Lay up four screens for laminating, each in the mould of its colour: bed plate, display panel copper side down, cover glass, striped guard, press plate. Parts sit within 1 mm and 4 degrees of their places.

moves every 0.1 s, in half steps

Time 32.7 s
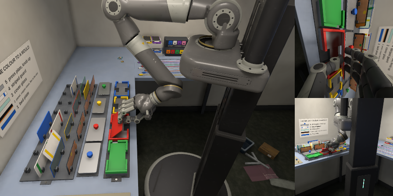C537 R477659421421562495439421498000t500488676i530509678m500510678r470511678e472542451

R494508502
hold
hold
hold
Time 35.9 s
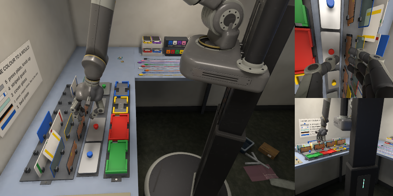C537 R432651418475597498404475493024t500475676i530523678m500523678r470523678e485491423

R400494491500500496500
R400494493500500494500
R400494491500500496500
R402494491500500496500
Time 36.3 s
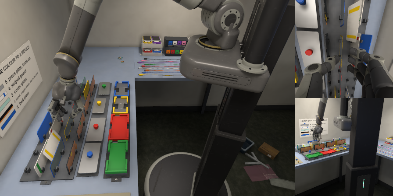C537 R410650416479598498403479493024t500475676i530523678m500523678r470523678e481499418

R400494493500500496500
R402496493500500496500
R412504494
R424514492500500498500
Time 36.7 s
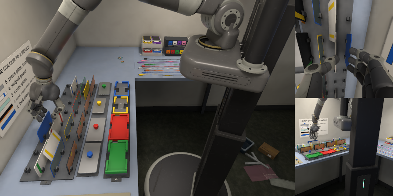C537 R390651414483598499402483493024t500475676i530523678m500523678r470523678e476514416

R450520496
R474520498
R490510499
hold
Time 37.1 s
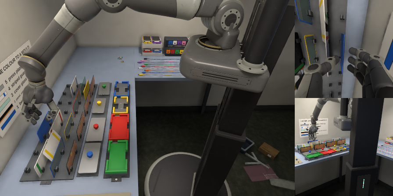C537 R385654414483599499402483493024t500475676i530523678m500523678r470523678e473524417

hold
R500500500
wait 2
R500504500t500506500i500495500m500496500r500496500
R500510500
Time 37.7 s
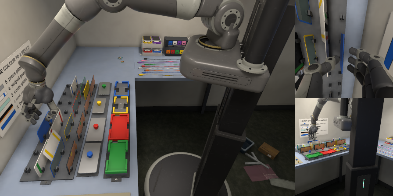C537 R385654414483598499402483493023t500476676i530522678m500522678r470522678e473524417

R500514500t500506500i500495500m500496500r500496500
R500516500t500506500i500495500m500496500r500496500
R500514502t500506500i500495500m500496500r500496500
R500512502t500506500i500495500m500496500r500496500
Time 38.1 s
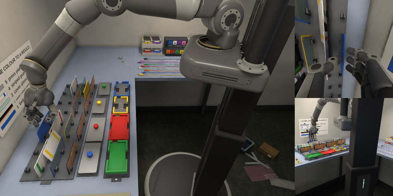C537 R385658414483599499402483493011t500483676i530516678m500517678r470517678e473527417

R500508500t500506500i500495500m500496500r500496500
R500506500t500506500i500495500m500496500r500496500
R500504500t500505500i500495500m500496500r500496500
R500502500t500501499i500499499m500496500r500496500
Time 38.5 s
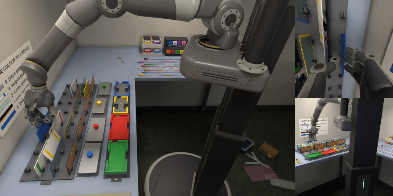C537 R384659414483598499402483493001t500488677i530512679m500513678r470513678e473528417

Rt500500499i500500499m500495500r500496500
Rt500505498i500497499m500499500r500499500
Rt500510497i500495499m500498499r500498499
Rt500514495i500493498m500497498r500497498
Rt500513494i500492497m500495497r500495497
Rm500494497
R500498500t500512495r500494498
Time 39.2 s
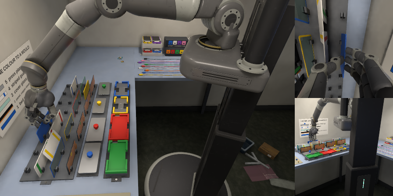C537 R385659414483599499402483493000t500490676i530511678m500512678r470512678e473528417

R500488500
R500472500500500502500
R500446502500500504500
R504426504500500506500
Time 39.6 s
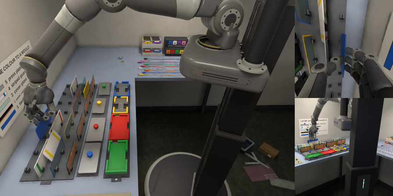C537 R385653414481598498402481493000t500490676i530511678m500512678r470512678e474522417

R517420517499500510500
R532424532499500512500
R548444552499500514500
R563468565499500516500
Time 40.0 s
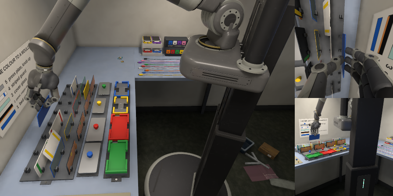C537 R391637421472596498404472493000t500490676i530511678m500512678r470512678e480501422

R571490573499500516500
R573502577499500516500
R574508580499500516500
R575508578499500516500
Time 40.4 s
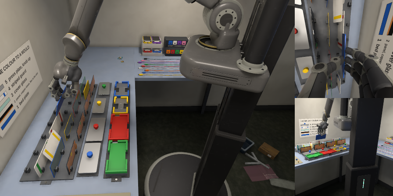C537 R404636435461592497408461493000t500490676i530511678m500512678r470512678e486489440

R573506577499500516500
R573508577499500516500
R573508577497500518500
R575508578497500518500
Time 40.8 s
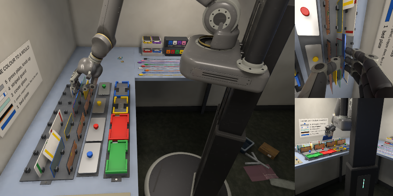C537 R422638454448585497415448494000t500490676i530511678m500512678r470512678e494487466

R575510578499500518500
R573514575499498516500
R571520575497498516500
R573526577497500518500
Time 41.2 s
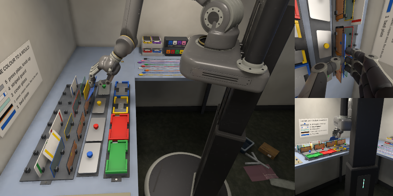C537 R438641471438578496422438494000t500490676i530511678m500512678r470512678e507493491

R571530575499500518500e579558606
R571534573499500516500
R569534571499500516500
R567534569499500516500
